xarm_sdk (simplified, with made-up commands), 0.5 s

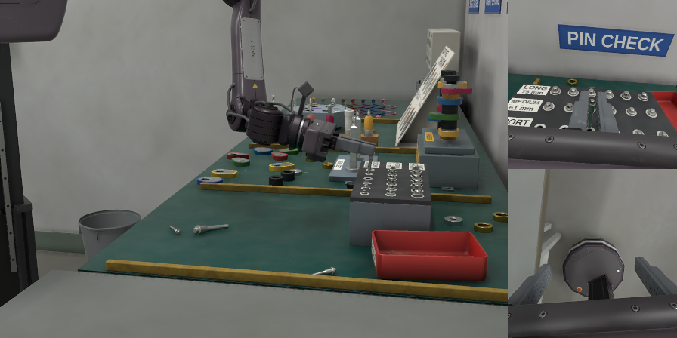R 403 -215 1004, 0 0 -100, -41 -91 0, 110. L 405 617 1055, 69 70 -20, 71 -70 -1, 10. Base. Camera 1348 -226 1311, -83 51 -23, 53 85 -1
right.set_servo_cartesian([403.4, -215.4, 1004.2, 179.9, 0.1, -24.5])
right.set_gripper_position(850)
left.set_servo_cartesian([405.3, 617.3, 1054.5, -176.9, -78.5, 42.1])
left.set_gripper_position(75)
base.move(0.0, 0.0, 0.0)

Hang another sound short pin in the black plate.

right.set_servo_cartesian([403.4, -215.3, 1004.2, 179.8, 0.1, -24.5])
left.set_servo_cartesian([405.4, 616.3, 1036.2, -177.2, -78.4, 42.5])
left.set_gripper_position(0)
base.move(0.0, 0.1, 0.0)
